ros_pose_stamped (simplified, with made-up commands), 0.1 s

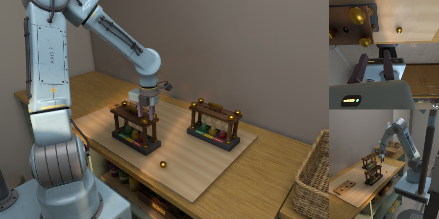R 408 27 200, 2 1 -100, 17 -99 -1, 38. Base. Camera -135 -514 614, 67 59 -45, 65 -76 -1
pose: {position: {x: 0.4080, y: 0.0265, z: 0.2002}, orientation: {x: -0.996, y: -0.086, z: -0.012, w: 0.004}}
gripper: {position: 0.0381}
base: {forward: 0.0000, left: 0.0000, turn_left: 0.000}

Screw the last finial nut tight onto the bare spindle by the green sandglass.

pose: {position: {x: 0.4071, y: 0.0077, z: 0.1870}, orientation: {x: -0.957, y: -0.290, z: -0.019, w: 0.011}}
base: {forward: 0.0000, left: 0.0002, turn_left: 0.000}
